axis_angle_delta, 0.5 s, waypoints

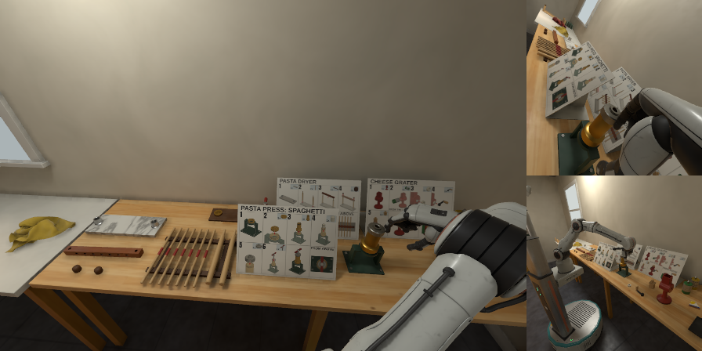R 386 -508 214, 25 15 -96, 82 50 29, 44, tips 21 20 176, 19 109 177, 8 62 105, -14 57 94, -30 56 84. Base. Camera 27 127 813, 82 -23 -53, -27 -96 0

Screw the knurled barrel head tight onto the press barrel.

position: 0.8 5.2 -0.2; rotation: -0.28 0.47 0.84 9.8; gripper: 4.5; thumb: 0.0 0.0 0.0; index: 0.3 0.2 0.1; middle: 0.0 0.0 0.0; ring: 0.0 0.0 0.0; little: 0.0 0.0 0.0
base: 0.0 0.1 0.0
